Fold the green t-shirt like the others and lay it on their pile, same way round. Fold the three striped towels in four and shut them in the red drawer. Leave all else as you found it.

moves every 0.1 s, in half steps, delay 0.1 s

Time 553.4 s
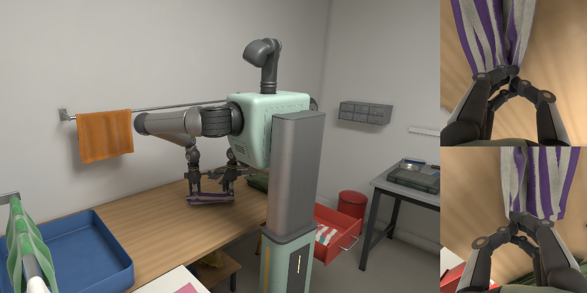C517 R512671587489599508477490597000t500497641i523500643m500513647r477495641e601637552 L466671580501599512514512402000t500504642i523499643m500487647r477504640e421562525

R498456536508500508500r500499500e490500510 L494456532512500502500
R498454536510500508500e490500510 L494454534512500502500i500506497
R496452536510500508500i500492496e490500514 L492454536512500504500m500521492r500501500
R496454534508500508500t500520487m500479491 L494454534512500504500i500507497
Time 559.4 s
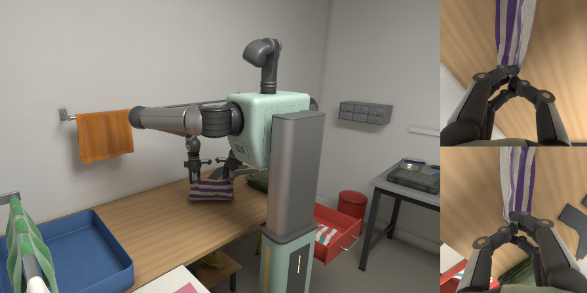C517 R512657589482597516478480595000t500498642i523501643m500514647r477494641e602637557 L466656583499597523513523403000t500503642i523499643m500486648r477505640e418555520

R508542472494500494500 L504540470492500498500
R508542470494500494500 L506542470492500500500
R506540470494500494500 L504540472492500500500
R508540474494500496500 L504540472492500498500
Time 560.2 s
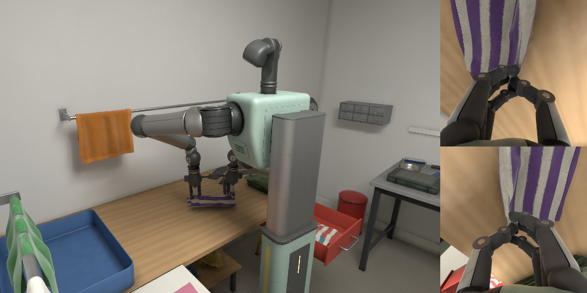C517 R513674578490599507477491597000t500498642i523500643m500514648r477494641e604637552 L467674571502599511514510401000t500503642i523499643m500486648r477505640e419564520

R506532480494500496500 L504532478494500500500e506512508
R506532480494500496500 L504530478494500498500
R506528482496500496500 L502528482494500498500
R506526482496500496500 L502526482494500500500
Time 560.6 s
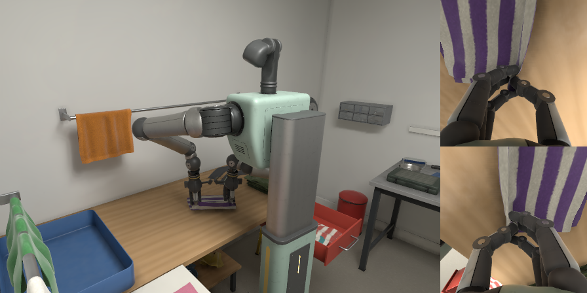C517 R514681573493600503477496597000t500498642i523500643m500514648r477494641e604637548 L468681567503600506514505401000t500503642i523499643m500486648r477505640e420567521

R506524484496500496500 L502524484494500500500
R506522486496500496500 L502522486494500500500
R504518490496500496500 L502518488496500498500
R504512494
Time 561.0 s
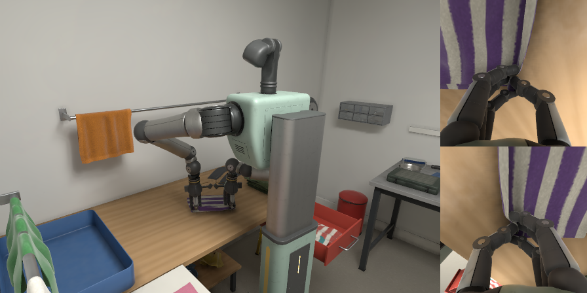C517 R514686571496600500477499597000t500498642i523500643m500514648r477494641e603637547 L468686564503600501514501401000t500503642i523499643m500486648r477505640e422570522

Rm500478491 L500504496498500500500
hold
hold
hold
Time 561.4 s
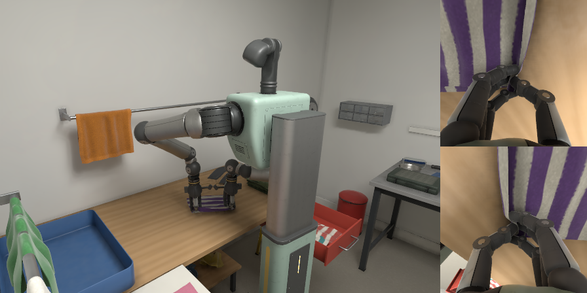C517 R514687570497600499477500597000t500498642i523500643m500514648r477494641e603637546 L468686564504600500514500401000t500503642i523499643m500486648r477505640e422571522

R504500494t500519488 L500498494
R506498492t500513492i500496498m500482493r500503501 L500496492t500487492i500503498m500518493r500497501
R506498492t500499499i500505501m500492497r500512504 L502498492t500501500i500494502m500508497r500488505
Rt500492503i500508503m500495499r500514506 L502500492t500508503i500492503m500505499r500486506
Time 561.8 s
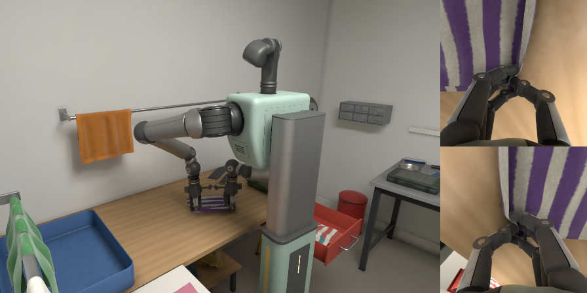C517 R514686569497600499477500597000t500498642i523501644m500514648r477495641e603637546 L468686563504600500514500401000t500503642i523499643m500486648r477504641e422571522

R504500494t500487504i500512503m500499499r500515505 L500500492t500513503i500488503m500501498r500484505
R504500494i500508503m500497499r500508503 L502500494t500511503i500492502m500503498r500493502
R504500494t500489502i500507501m500502499r500507501 L504498494t500510502i500493501m500498499r500493501
R502500494t500497500i500501500m500500499r500502500 L504498494t500503501i500498500m500499500r500498500
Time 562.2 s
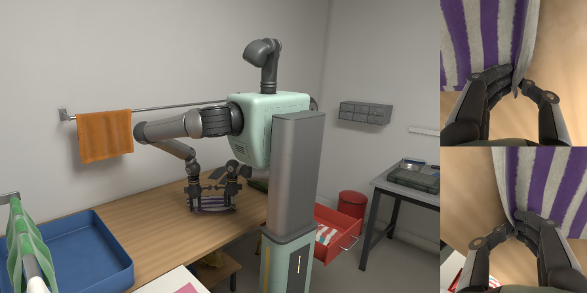C517 R515686568497600499477500597006t500487645i523512647m500512647r477510646e604637546 L468686562504600500514500401007t500513645i523488647m500489646r477489646e421571521

R502498494t500497500i500503499m500504499r500505500 Lt500504500i500496500m500495501r500495500
R504498494t500500499i500501500m500502500r500502500 L502498496t500501500i500499500m500498501r500497500
Rt500496500i500505500m500506500r500505500 L502498494t500504500i500496500m500495500r500494500
R502500496t500498500i500502500m500502501r500502500 L504498494t500501500i500499500m500498500r500498500
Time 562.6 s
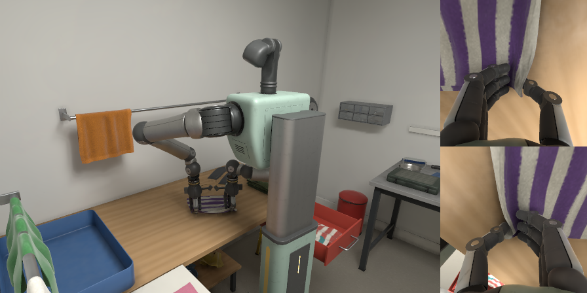C517 R515686567497600499477500597012t500484645i523514647m500514646r477514646e605637546 L468686561504600500514500401014t500517645i523485647m500485647r477485646e421571520

R502500494t500495500i500505500m500505500r500505500 Lt500504500i500496500m500495500r500496500
R502498496t500498500i500502500m500501500r500502500 L502498496t500501500i500499500m500499500r500499500
R502490498t500495500i500505500m500504500r500505500 L500490498t500505500i500496500m500496500r500496500
R502482500t500498500i500501500m500501500r500502500 L500482500t500501500i500499500m500499500r500499500
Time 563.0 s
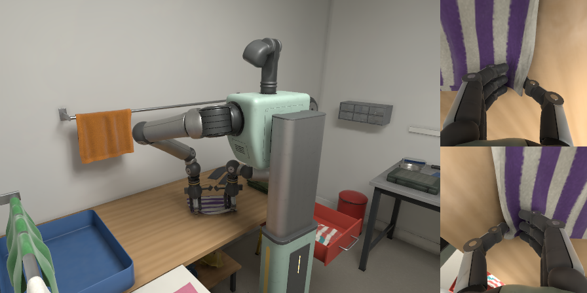C517 R515686567497600499477500597020t500481645i523518647m500518646r477518646e605637546 L469686560504600500514500401020t500519645i523482647m500482647r477482646e421571520

R500474502t500495500i500504500m500505500r500505500 L502474502t500504500i500496500m500496500r500496500
R500470504t500499500i500501500m500502500r500502500 L502470502t500501500i500499500m500499500r500499500
R500468504t500496500i500505500m500505500r500504500 L502468504t500504500i500496500m500496500r500496500
R500464504t500499500i500502500m500501500r500501500 L502464504t500501500i500499500m500499500r500499500e496474504
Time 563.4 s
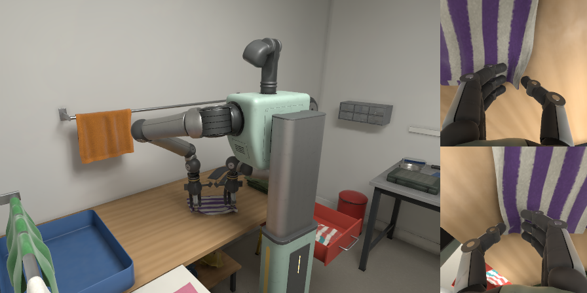C517 R515681567497600499477500597026t500477645i523521647m500521646r477521647e604637547 L468680561504600501514500401025t500522645i523479647m500479647r477479646e420568519

R500464504t500495500i500505500m500504500r500504500 L502464504t500504500i500496500m500496500r500496500
R500464504t500498500i500501500m500501500r500501500 L500464506t500501500i500499500m500499500r500499500
R502466502t500495500i500504500m500504500r500505500 L500466504t500504500i500496500m500496500r500496500
R502468502t500499500i500501500m500501500r500501500 L500468504t500501500i500499500m500499500r500499500
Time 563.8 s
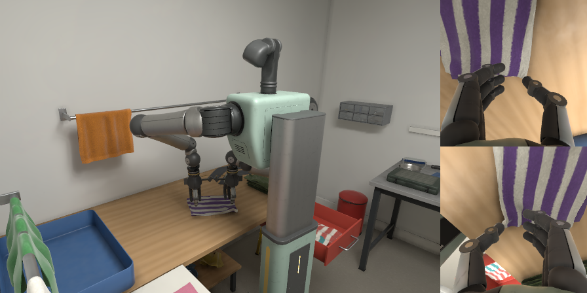C517 R515673568497600499477500597033t500474645i523525647m500524646r477524647e602637548 L468673562504600500514500401031t500525645i523477647m500476647r477476647e419563519

R500474502t500496500i500504500m500504500r500505500 L502474500t500504500i500496500m500496500r500496500
R500478502t500493500i500507500m500507500r500507500 L502478500t500507500i500494500m500494500r500494500
Rt500490500i500510500m500510500r500510500 L502486502t500510500i500490500m500491500r500491500
R502496500t500488500i500511500m500512500r500511500 Lt500512500i500489500m500489500r500489500
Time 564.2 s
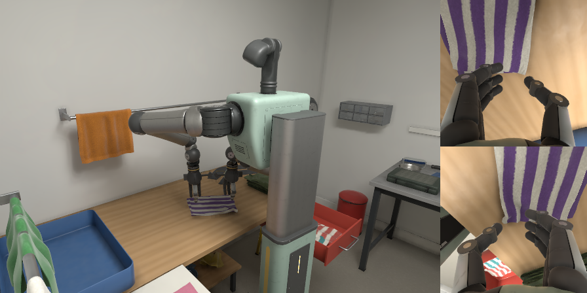C517 R515668569497600499477500597042t500469645i523530647m500529647r477530647e600637549 L468667562504600501514500401040t500529645i523472647m500472647r477472647e418560519

Rt500488500i500512500m500512500r500512500 Lt500512500i500488500m500488500r500488500
Rt500487500i500512500m500512500r500512500 Lt500513500i500488500m500488500r500488500
Rt500487500i500512500m500512500r500512500 Lt500513500i500488500m500488500r500488500
Rt500490500i500509500m500509500r500509500 Lt500511500i500489500m500489500r500490500
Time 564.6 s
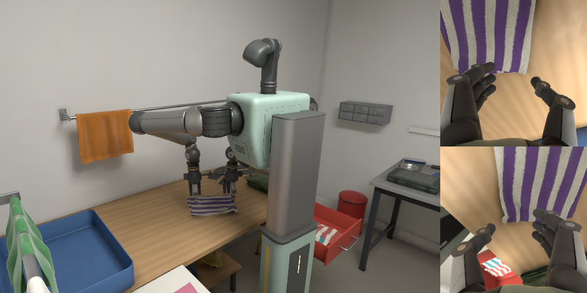C517 R515668569497600499477500597069t500456645i523543647m500543647r477543647e600637549 L468667562504600500514500401067t500543646i523458647m500458647r477458647e418560519

Lr500493500
hold
hold
R502498502 L502500502 B500500501
R504498506 L504500508500502500500 B498501504
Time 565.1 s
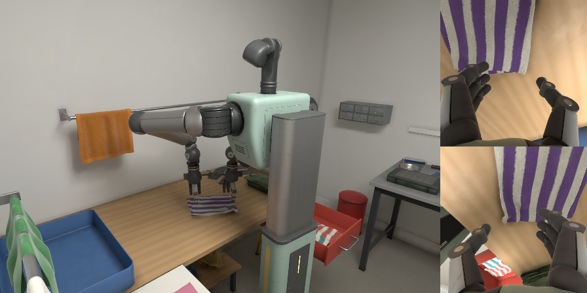C517 R515668569497600499477500597084t500449645i523550647m500550647r477550647e600637549 L468667562504600500514500401084t500551646i523450647m500450647r477450647e418560519

R506500514500502500500 L504498518500504500500 B495501507
R506500518500504500500 L504498526500506500500 B492501511
R508498522500506500500 L508496532502506502500 B490502514
R510498530500508500500 L511498540502506502500e518494538 B489502517
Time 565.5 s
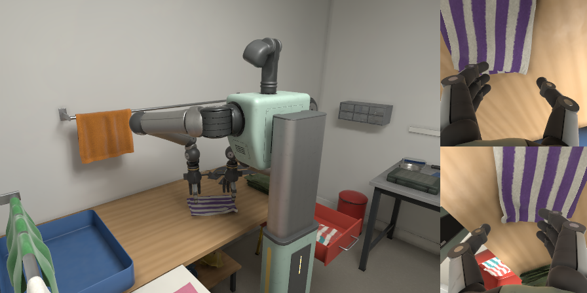C517 R515668569497600499476500597084t500448645i523550647m500550647r477550647e600637548 L468668563504600500513500401084t500551646i523449647m500449647r477450647e420560517

R510498534500508500500 L509498546500508500500 B488502519
R510500536500508500500 L507498550500508500500 B487503521
R510500536502508500500 L509498552500508500500 B486503521
R510498536502508500500 L509500550500508500500 B486503521
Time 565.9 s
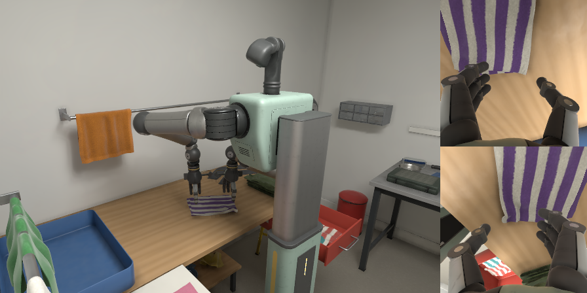C517 R515668569497600499476501597084t500448645i523550647m500550647r477550647e599637545 L468667563503600500513500401084t500551646i523449647m500449647r477450647e425559513

R512498534500508502500 L509498546500508500500 B487502520
R510498530500508502500 L509498542502508500500 B488502518
R508498528500506500500 L506498538502506500500 B490502515
R506500522500504500500 L506498528500504500500 B492502512
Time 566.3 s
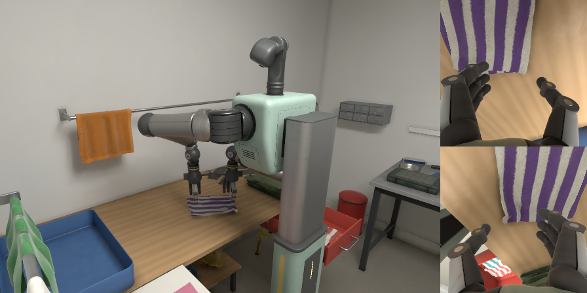C517 R515667569496600499476500597084t500448645i523550647m500550647r477550647e599637543 L468667562504600500513500401084t500551646i523449647m500449647r477450647e432560508

R504500514502504500500 L502500520 B495501509
R502500508 L502500510500502500500 B497501505
R502498504500500500500
hold
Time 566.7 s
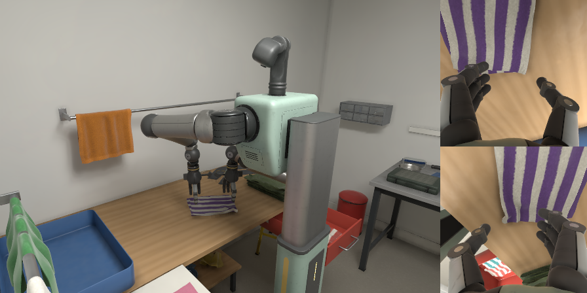C517 R515668569496600500476500597084t500448645i523550647m500550647r477550647e598637543 L468667562504600500514500401084t500551646i523449647m500449647r477450647e435560505

hold
R500498508500494500500 L502498498500508500500
R500500516500488500500 L504500496502516500500
R498500522500486500500 L504500494502520500500
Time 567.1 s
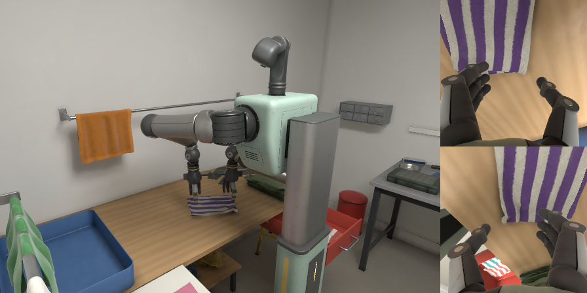C517 R515668570497600499474500597084t500448645i523550647m500550647r477550647e598637542 L468667562504600500511500401084t500551646i523449647m500449647r477450647e435560505

R498500524500484502500 L504500494502524502500
R496500526500482502500 L504500496502526502500
R496502528502480500500 L504500496502528500500
R494500530502478500500 L506500496502530500500
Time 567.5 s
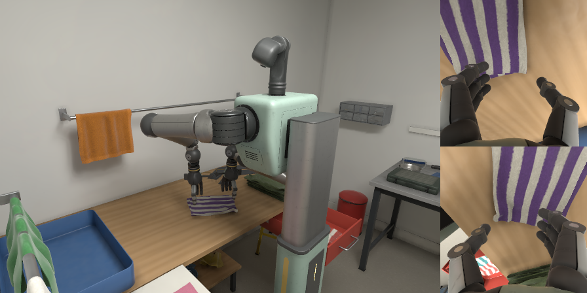C517 R514668575496600498463500593084t500448645i523550647m500550647r477550647e595637541 L469668561503600501494501400084t500551646i523449647m500449647r477450647e435559505

R494500530500478500500 L506502494502530502500
R492502530500476502500 L508502494502534502500
R492502530500476502500 L508502494502534502500e504490508
R494502524500480500500 L508502496500528500500e506490512
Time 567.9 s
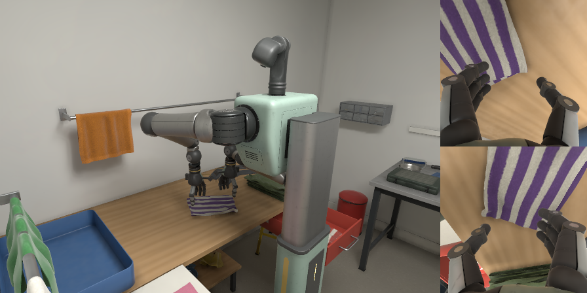C517 R512669582496600498447500585084t500448645i523550647m500550647r477550647e590637541 L470668561503600501470502405084t500551646i523449647m500449647r477450647e435558506

R494502518502484500500 L508500496500522500500
R494500514502486500500 L506500496502520500500
R494500514500486502500 L506500496502520500500
R490502518500480502500 L508502494502524502500
